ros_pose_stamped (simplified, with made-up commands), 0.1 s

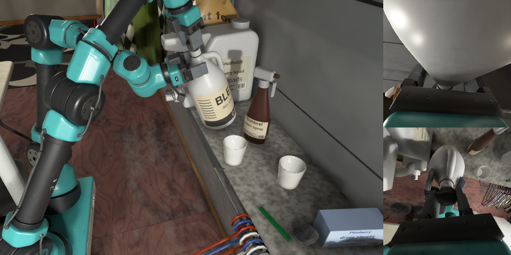R 570 58 333, 33 13 -93, 46 -89 4, 37. L 599 69 264, 96 -2 28, -2 99 14, 76. Camera 400 -736 609, 17 79 -59, 98 -21 1
right_pose: {position: {x: 0.5702, y: 0.0578, z: 0.3326}, orientation: {x: -0.955, y: -0.237, z: -0.179, w: 0.024}}
right_gripper: {position: 0.0365}
left_pose: {position: {x: 0.5987, y: 0.0687, z: 0.2635}, orientation: {x: 0.050, y: 0.597, z: 0.051, w: 0.799}}
left_gripper: {position: 0.0763}

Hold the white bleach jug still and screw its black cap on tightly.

right_pose: {position: {x: 0.5731, y: 0.0599, z: 0.3296}, orientation: {x: -0.955, y: -0.237, z: -0.179, w: 0.023}}
right_gripper: {position: 0.0331}
left_pose: {position: {x: 0.5988, y: 0.0685, z: 0.2605}, orientation: {x: 0.050, y: 0.599, z: 0.050, w: 0.797}}
left_gripper: {position: 0.0712}
